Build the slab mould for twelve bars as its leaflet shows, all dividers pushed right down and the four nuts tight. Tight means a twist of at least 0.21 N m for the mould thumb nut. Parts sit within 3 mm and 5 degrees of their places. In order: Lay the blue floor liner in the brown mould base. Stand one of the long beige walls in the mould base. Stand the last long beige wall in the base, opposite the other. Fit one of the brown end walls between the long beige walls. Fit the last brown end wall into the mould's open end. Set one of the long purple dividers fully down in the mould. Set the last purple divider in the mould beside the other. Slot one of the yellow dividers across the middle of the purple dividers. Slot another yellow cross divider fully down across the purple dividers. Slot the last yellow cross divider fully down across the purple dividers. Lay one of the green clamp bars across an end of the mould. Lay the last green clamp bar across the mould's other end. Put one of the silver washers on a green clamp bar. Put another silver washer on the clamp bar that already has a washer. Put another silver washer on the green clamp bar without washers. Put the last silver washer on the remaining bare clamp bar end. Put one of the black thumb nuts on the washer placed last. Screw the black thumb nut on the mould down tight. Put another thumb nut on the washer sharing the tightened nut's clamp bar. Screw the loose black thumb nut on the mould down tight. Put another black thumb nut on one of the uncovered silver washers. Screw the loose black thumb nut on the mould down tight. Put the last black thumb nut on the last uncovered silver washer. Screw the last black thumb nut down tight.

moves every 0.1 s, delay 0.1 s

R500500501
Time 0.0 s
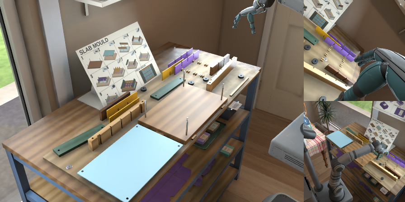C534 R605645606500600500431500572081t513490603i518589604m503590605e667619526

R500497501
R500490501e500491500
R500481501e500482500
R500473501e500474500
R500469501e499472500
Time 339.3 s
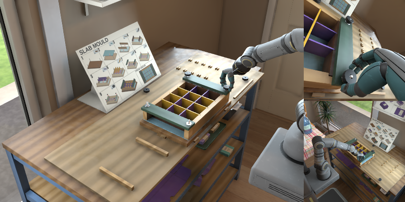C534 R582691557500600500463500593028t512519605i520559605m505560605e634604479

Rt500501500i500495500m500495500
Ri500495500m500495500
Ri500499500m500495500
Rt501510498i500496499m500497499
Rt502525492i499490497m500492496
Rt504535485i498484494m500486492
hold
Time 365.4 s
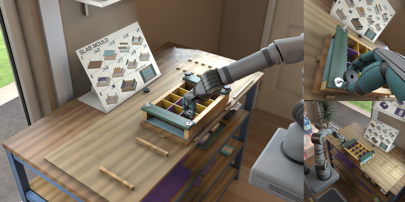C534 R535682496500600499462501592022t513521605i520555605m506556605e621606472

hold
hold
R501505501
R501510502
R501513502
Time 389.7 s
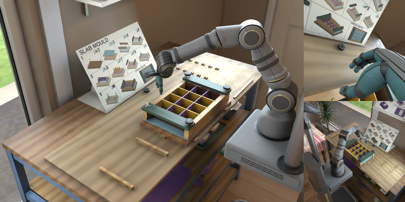C534 R508694559501600500489500599040t512513604i520565605m506566605e584617520

R474525557500490501500
R475524556500490501500
R477522552501491501500
R480519546501492501500
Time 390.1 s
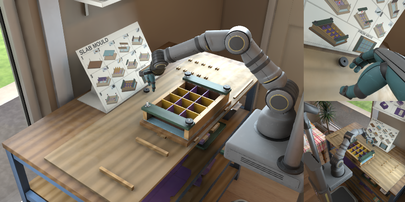C534 R499702578501600500478501598040t512513604i520565605m506566605e577627529

R485515535501494501500
R490510525
R494505514500498501500
hold
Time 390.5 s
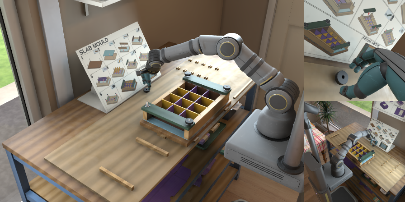C534 R495706587500600500473500596040t512513604i520565605m506566605e574634534

hold
hold
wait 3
R500500499
hold
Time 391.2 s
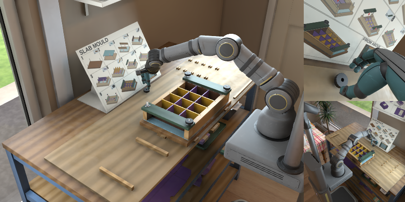C534 R495707588500600500473500596040t512513604i520565605m506566605e573635535

hold
R500499500
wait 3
R501501500
R500504500
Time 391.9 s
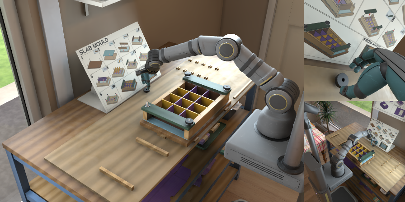C534 R495707588500600500473500596040t512513604i520565605m506566605e573635535

R500509500500499500500
R499514500
R500516500
R500515500
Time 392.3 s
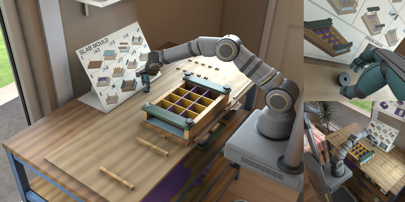C534 R494710587500600500472500596040t512513604i520565605m506566605e572636535

hold
hold
R500501501
hold
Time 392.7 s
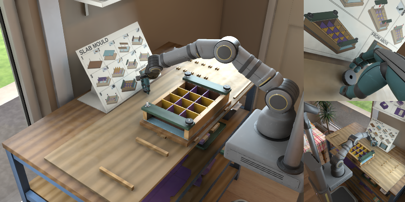C534 R494713587500600500472500596040t512513604i520565605m506566605e572637535

hold
hold
Rt500505500i500495500m500495500
hold
Rt500505500i500495500m500495500
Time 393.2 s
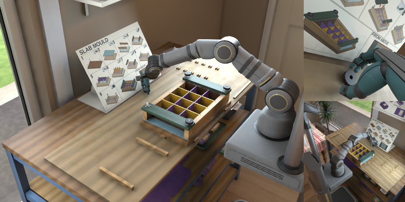C534 R494713588500600500472500596039t512513605i520564605m506565605e572637535

Rt500504500i500494500m500495500
Rt500504500i500494500m500495500
Rt500504500i500494500m500495500
Rt500504500i500494500m500495500
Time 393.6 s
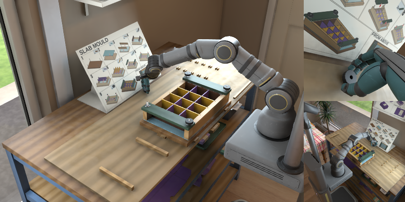C534 R494713588500600500472500596027t512519605i520557606m506559605e572637535

Rt500499500i499499500m500497500
Rt501505499i499498499m500499499
Rt501510498i499496499m500498499
Rt501514497i499495498m500496498
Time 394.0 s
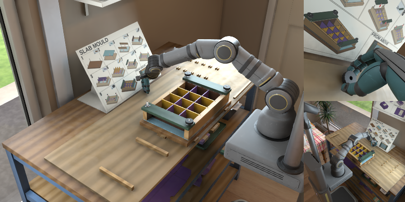C534 R494713588500600500472500596024t512519605i520555606m506556605e572637535

Rt501512497
Rt501512497i499493498m499494498
hold
hold
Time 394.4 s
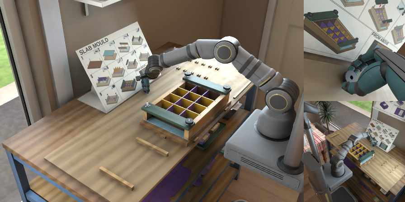C534 R494713588500600500472500596022t513521604i520555605m506556605e572637535

R501497500
R501495499
R501493495500499500500
R501492489500497500500
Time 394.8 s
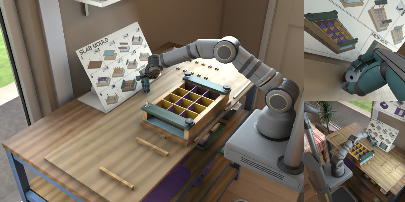C534 R494712587500600500472500596022t513521604i520554605m505556605e572637535

R501487477500493500500e510482494
R502481466500489500500
R502475455500486500500
R502471447500484500500
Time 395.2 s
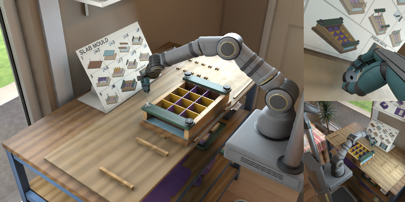C534 R495708579500600500464500593022t513521604i520554605m505556605e576629532

R502469442499483500500
R503469440499482500500
R503469441499482500500
R503469441500482499500
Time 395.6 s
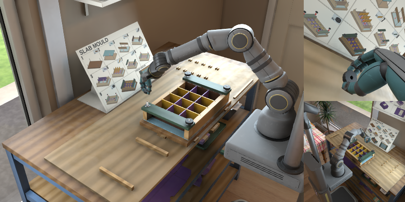C534 R495699563499600500448499586022t513521604i520554605m505556605e582621526

R502468441500482499500t500511497
R502469442500482499500
R503471447499484500500
R503475453499486500500
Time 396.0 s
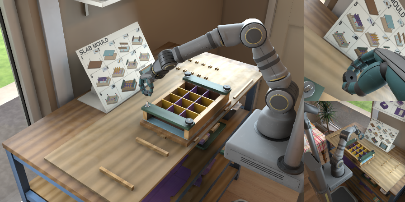C534 R496688540500600501430499571022t512521604i520554605m505556605e590613518

R502481464499489500500
R501486475500492500500
R500493487
R500496495
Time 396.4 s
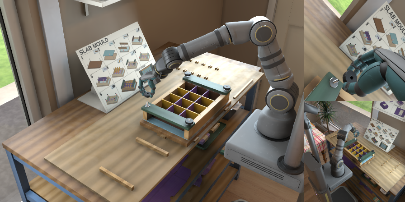C534 R496681528499600500421499562022t512521604i520554605m505556605e594610515

hold
hold
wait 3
R501500502
hold
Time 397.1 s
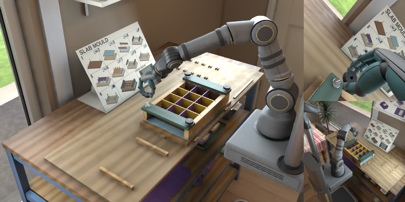C534 R496681527500600500421499561022t512521604i520554605m505556605e594610515

hold
hold
R500500501
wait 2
R499505500
R499510500
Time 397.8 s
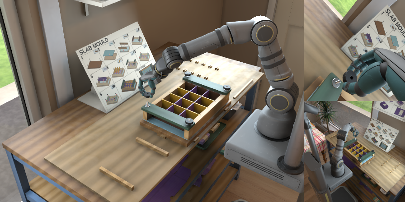C534 R496681528500600500421499561022t512521604i520554605m505556605e594611515

R499513500
R500512501
R500509501
R500507501
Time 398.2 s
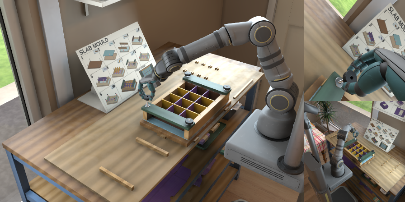C534 R496685527500600500421499561022t512521604i520554605m505556605e592611516

R500505500
R500504500
R500504501
R500504501
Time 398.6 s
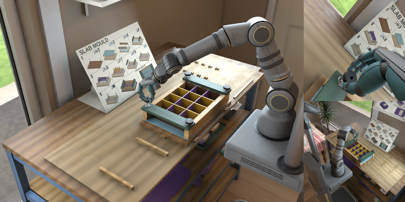C534 R496687527500600500421499561022t512521604i520554605m505556605e591612516

hold
hold
R501500501
hold
hold
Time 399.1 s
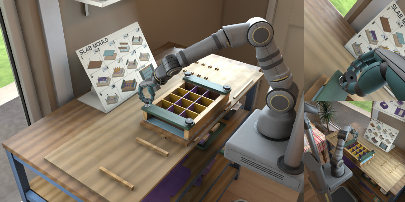C534 R496688527500600500421499561022t512521604i520554605m505556605e591612516

R500502501
R500504501
R500506501
R500505501
R501504501
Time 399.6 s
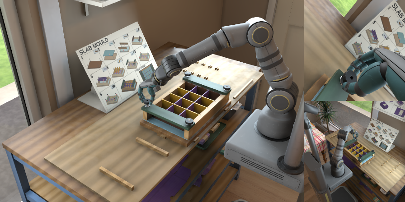C534 R496690527500600500421499561022t512521604i520554605m505556605e591612516

R501502501500504500500
R501501502499523499500
R500501502499546499500e474514493
R500501502500563500500
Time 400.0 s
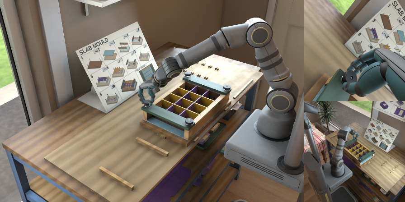C534 R496690527500600500429500571022t512521604i520554605m505556605e587614515

R501501502501571500500
R501501502501572500500
R502501502501569500500
R502501501501549499500
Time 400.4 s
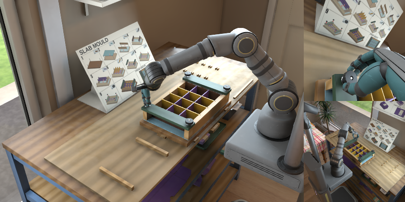C534 R496690528499600499501501600022t511520604i520553605m505556605e572626511

R502501501501527499500
hold
hold
hold
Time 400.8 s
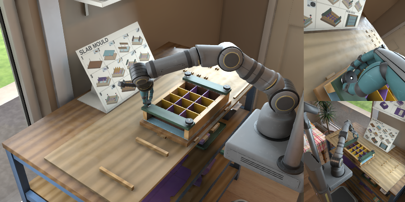C534 R496690528500600501534499594022t511520604i520553605m505556605e567632509

Rt502509499i499496499m500496499
Rt501503500i500499500m500499500
R501500501499500500500t500499500i500501500m500501500
Rt500499500i500501500
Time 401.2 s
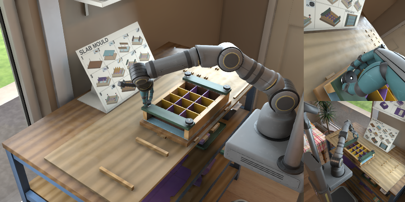C534 R496690528500600501534499594023t511519605i520554605m505556605e567632509

Rt500498500i500502500m500502500
Rt500498500i500503500m500503500
Rt500496500i500507500m500505500
Rt501497500i500507500
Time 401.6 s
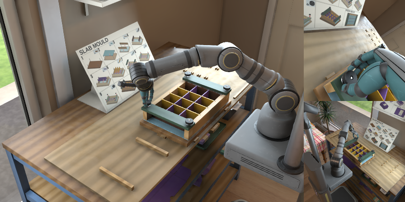C534 R496690528500600500534500594029t511517605i520558605m505559605e567632509

Rt501499500m500503500
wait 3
R501500501
R503500503
R503500507500499500500
